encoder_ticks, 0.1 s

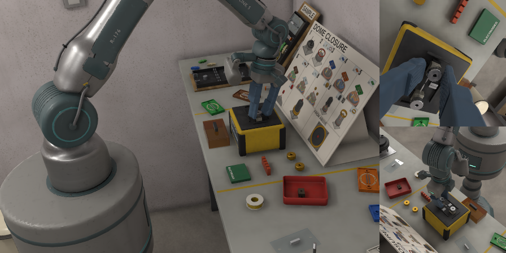R joints -8 39 98 2 55 -84, 548 80 119, -21 0 -98, -98 -1 21, 27. Torso joints 252. Camera 41 -938 806, 24 81 -53, 93 -35 -10
1958,2491,3160,2073,2676,1091,27,252

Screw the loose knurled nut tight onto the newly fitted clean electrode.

1933,2489,3164,1988,2669,815,27,252
